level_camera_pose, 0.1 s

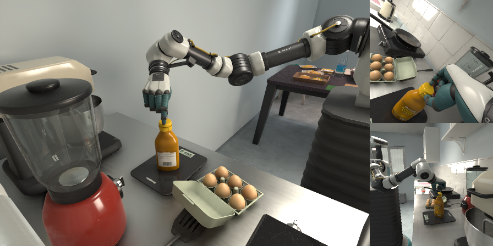R -67 293 580, 1 95 -31, 2 -31 -95, 14, tips 15 28 124, 15 71 125, 7 44 69, -10 41 60, -21 40 55. Camera 1388, -1 47 88, 100 2 0
R483573395501595469502469405014t500500500i500500500m500500500r500500500l500500500

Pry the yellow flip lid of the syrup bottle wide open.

R483573395500597476502476403000t501511497i501487497m500500498r500501498l500500499
